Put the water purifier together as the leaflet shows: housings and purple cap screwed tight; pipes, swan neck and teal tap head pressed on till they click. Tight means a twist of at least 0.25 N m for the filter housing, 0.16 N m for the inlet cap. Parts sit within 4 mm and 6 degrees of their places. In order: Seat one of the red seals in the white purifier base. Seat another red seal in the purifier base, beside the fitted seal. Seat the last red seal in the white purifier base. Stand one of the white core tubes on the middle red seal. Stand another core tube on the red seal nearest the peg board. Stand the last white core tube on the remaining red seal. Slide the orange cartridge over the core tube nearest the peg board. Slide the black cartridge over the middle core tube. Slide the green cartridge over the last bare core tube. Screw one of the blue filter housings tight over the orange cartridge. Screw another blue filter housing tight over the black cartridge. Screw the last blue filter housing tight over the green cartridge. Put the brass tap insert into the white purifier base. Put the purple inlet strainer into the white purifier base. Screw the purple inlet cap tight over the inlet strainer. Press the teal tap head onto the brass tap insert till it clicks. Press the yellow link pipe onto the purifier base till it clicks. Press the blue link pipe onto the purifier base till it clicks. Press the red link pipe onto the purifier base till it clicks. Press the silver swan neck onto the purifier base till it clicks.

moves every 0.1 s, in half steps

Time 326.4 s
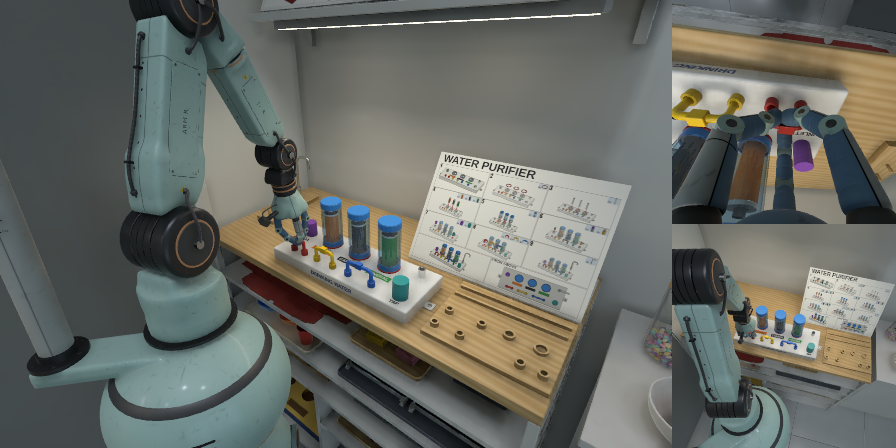C529 R467630465508599509458495591007t500491645i507501643m485510646e437492422

R498492502t500499500i501501500m499500500
R498482502t500497500i503502500m498502500
R499470504t500496499i505503500m497503499
R505460515500508502500t500481500i519513502m486508499
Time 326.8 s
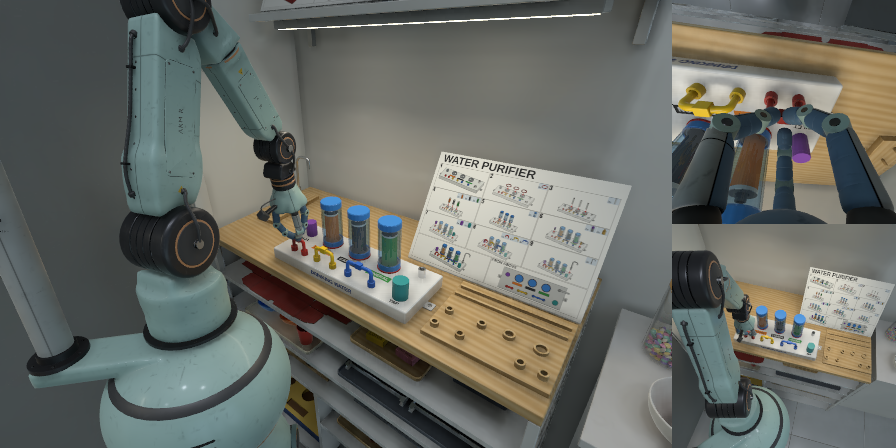C529 R467625466508599509458495591014t500486645i510503643m482512646e435491419

R509458535499518504500t500477501i521515503
R515462560499532506500t500482501m490505500
R520468584498544508500
R522472592496550509500
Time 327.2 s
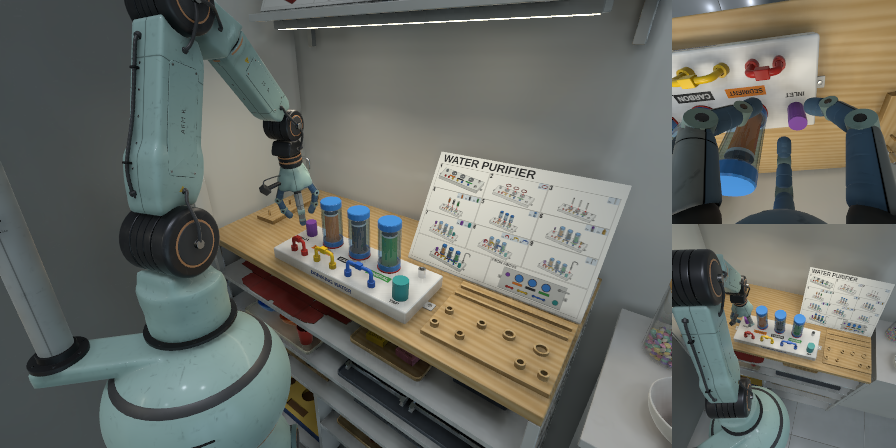C529 R470617480505600506485495599052t500465646i529516646m470517646e436492422

R525474597496554509500
R525476599496552507500
R524478596497548505500
R521480588497538504500
